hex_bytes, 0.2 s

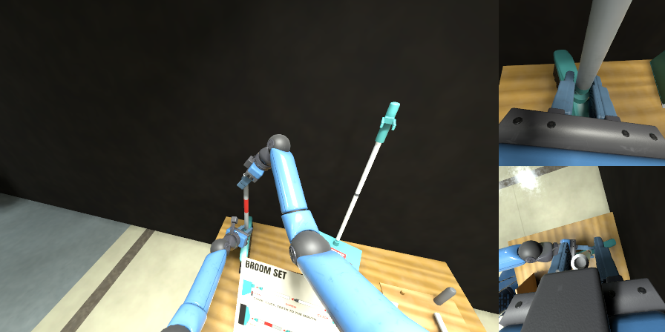R -23 486 598, -53 83 19, 34 0 94, 37. L -11 782 598, 45 47 76, 86 1 -51, 25. Base. Head 0 34. Camera 926, 0 57 82, 100 0 0

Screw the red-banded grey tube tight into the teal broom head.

7C98098078035228059BC800800800800800800FEC800800800800800
